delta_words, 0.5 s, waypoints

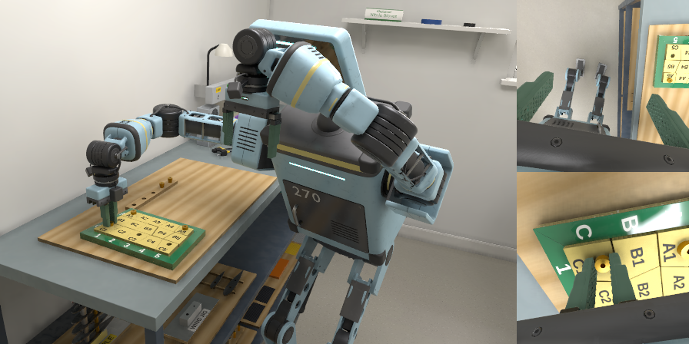R -400 618 1102, 1 100 0, 46 0 89, 17. L -3 288 877, 0 100 -1, -80 0 60, 110. Base. Camera 1513, 2 37 93, 100 -6 0

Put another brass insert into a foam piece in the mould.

R down 2 open 15 L right 0 B500500500
